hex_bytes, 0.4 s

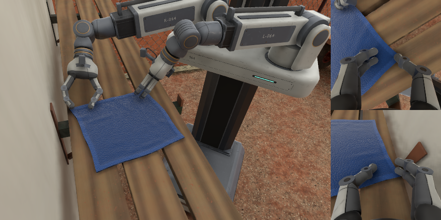R -216 492 551, 9 57 -81, -96 -17 -23, 39, tips 0 -28 145, 12 27 146, -12 27 146. L -33 492 649, -50 87 1, 22 11 97, 35, tips 0 27 146, 12 -25 147, -12 -25 147. Camera 1441, 6 67 74, 100 -9 0

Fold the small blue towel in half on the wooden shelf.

7B27EC840800800800B058008008008008008008008008007C67F884E800800800B93800800800800800800800800800
